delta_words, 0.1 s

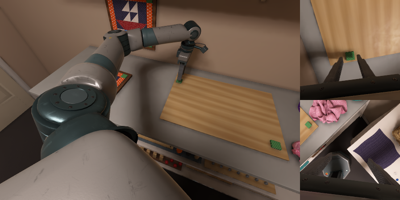R 538 306 -122, 0 100 0, 32 0 -95, 128. L 186 522 631, -1 100 0, -41 0 -91, 49. Base. Head 52 50. Camera 580, 0 77 64, 100 0 0

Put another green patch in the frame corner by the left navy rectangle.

R right 0 L down 3 tipaway 0 B500500500 E500500
